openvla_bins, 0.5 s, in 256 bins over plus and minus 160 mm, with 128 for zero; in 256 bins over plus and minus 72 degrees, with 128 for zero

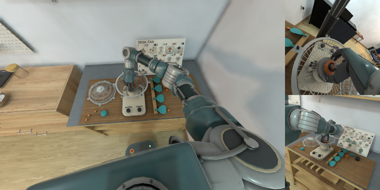R -73 -71 703, 1 48 87, -11 87 -48, 61, tips 15 9 124, 24 85 125, 6 85 125, -10 41 66, -21 40 59. Base. Head -14 60. Camera 726, 0 -49 -87

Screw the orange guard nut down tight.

127 127 128 128 128 128 130 128 130 128 128 121 128 128 121 128 128 128 128 128 128 128 128 128 128 128 128
